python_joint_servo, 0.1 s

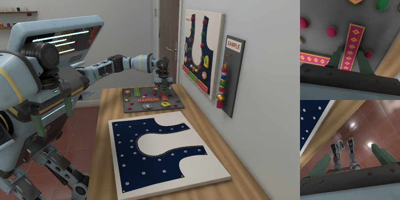R joints 156 40 -74 122 -49 105 -89, 332 -153 248, 0 0 -100, 0 -100 0, 110. L joints 138 88 -100 83 -89 93 -65, 429 639 22, 0 -1 -100, 87 50 -1, 42. Torso joints 275. Base. Camera 811 -576 590, -33 84 -43, 93 36 -1
right.servo_j([2.723, 0.702, -1.291, 2.136, -0.862, 1.834, -1.550])
right.gripper.move(0.110)
left.servo_j([2.402, 1.538, -1.740, 1.448, -1.559, 1.622, -1.140])
left.gripper.move(0.042)
torso.move(0.275)
base.move(0.000, 0.000, 0.000)

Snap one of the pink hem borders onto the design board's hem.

left.servo_j([2.397, 1.539, -1.742, 1.449, -1.558, 1.613, -1.140])
